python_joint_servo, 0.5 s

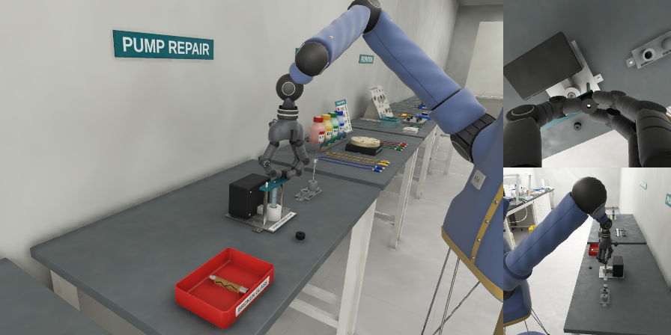R joints 137 23 -127 111 -60 34 -37, 694 -83 947, 0 0 -100, -86 -51 0, 12, tips 0 -18 158, 15 17 160, -15 14 159. Torso joints 464. Camera 715 891 1289, 7 -95 -31, -99 -9 4
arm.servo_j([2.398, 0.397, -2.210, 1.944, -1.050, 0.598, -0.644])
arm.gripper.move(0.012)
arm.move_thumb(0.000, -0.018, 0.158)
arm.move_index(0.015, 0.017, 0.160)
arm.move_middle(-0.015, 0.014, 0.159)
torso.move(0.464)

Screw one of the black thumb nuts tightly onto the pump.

arm.servo_j([2.332, 0.440, -2.113, 1.936, -1.163, 0.565, 0.309])
arm.gripper.move(0.000)
arm.move_thumb(0.000, 0.000, 0.146)
arm.move_index(0.015, 0.000, 0.151)
arm.move_middle(-0.015, -0.001, 0.151)
